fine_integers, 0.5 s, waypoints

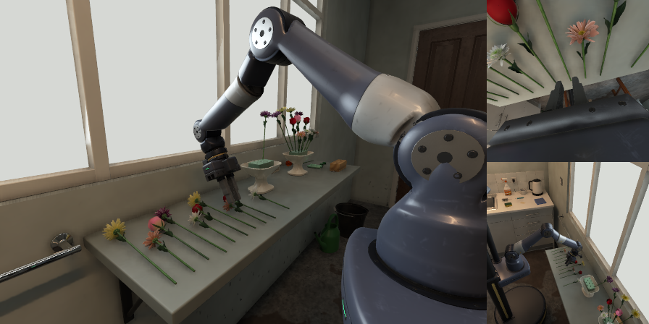R 479 -214 74, -45 12 -89, -26 -96 0, 20. Base. Camera 205 390 324, 36 -91 -21, -93 -37 0
47906,-21437,7357,-29660,3981,7292,1975,0,0,0

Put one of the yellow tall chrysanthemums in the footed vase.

47089,-21159,3075,-29572,4232,7316,1975,-4,-6,0
